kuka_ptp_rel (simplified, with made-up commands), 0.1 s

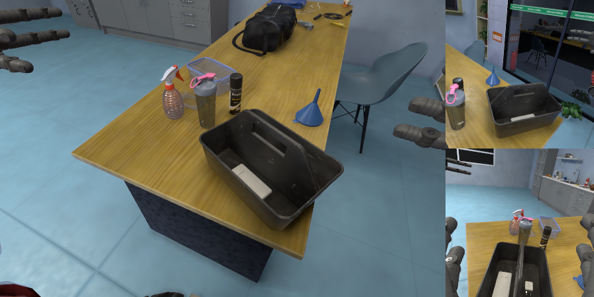R joints 33 17 18 143 85 -88 77, 406 -148 443, 50 86 -7, 86 -48 16, 126, tips 18 -74 147, 18 74 147, -18 74 147, -18 -74 147. L joints 15 45 50 115 -60 89 -111, 384 403 449, 56 -82 -7, -82 -57 11, 126, tips 18 101 127, 18 -102 129, -18 -102 129, -18 102 129. Torso joints 419. Camera 111 25 574, 66 22 -72, 31 -95 0

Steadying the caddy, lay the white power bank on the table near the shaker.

R: PTP_REL {A1 0.05, A2 0.39, A3 -0.21, A4 -0.48, A5 0.46, A6 -0.29, A7 -1.02}
R: SET_thumb({thumb_x 0.0, thumb_y 4.0, thumb_z 0.0})
R: SET_index({index_x 0.0, index_y -4.0, index_z 0.0})
R: SET_middle({middle_x 0.0, middle_y -4.0, middle_z 0.0})
R: SET_ring({ring_x 0.0, ring_y 4.0, ring_z 0.0})
L: PTP_REL {A1 -0.30, A2 -0.20, A3 -0.42, A4 0.88, A5 -0.98, A6 -1.36, A7 1.46}
L: SET_thumb({thumb_x 0.0, thumb_y -4.2, thumb_z 3.2})
L: SET_index({index_x 0.0, index_y 4.9, index_z 2.3})
L: SET_middle({middle_x 0.0, middle_y 4.9, middle_z 2.3})
L: SET_ring({ring_x 0.0, ring_y -4.9, ring_z 2.3})
